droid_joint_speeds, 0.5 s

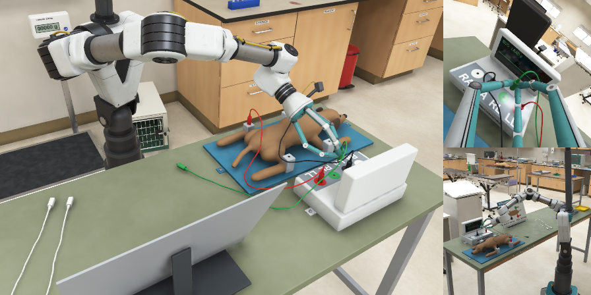R joints 118 -1 -117 76 -127 70 9, 799 83 134, 87 -16 -47, -15 -99 6, 5, tips 0 -15 199, 4 5 197, -4 5 198. Torso joints 266. Base. Camera 987 -772 728, -45 67 -59, 82 57 3

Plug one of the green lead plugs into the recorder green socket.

[-0.01, 0.00, -0.01, 0.00, -0.01, 0.00, 0.03, 0.93, 0.000, -0.002, 0.000, 0.004, 0.002, 0.002, -0.004, 0.000, 0.002, 0.000, 0.000, 0.000, 0.000]
